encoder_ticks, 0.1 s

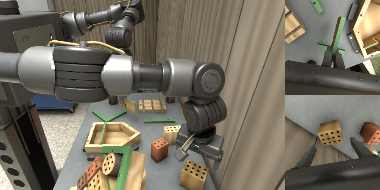R joints 94 13 -109 38 -70 23 56, 714 -225 968, 11 20 -97, -90 45 -1, 95. L joints 105 11 -111 119 -68 5 -18, 420 85 970, 0 1 -100, -56 -83 0, 7. Torso joints 767. Base. Camera 590 -610 1392, -10 87 -48, 99 12 1
3115,2199,813,2484,1247,2314,2684,95,3248,2169,787,3399,1280,2105,1842,7,767,0,0,2048

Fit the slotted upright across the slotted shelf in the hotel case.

3115,2200,814,2485,1248,2313,2684,95,3230,2062,836,3380,1259,2105,2149,0,767,0,0,2048
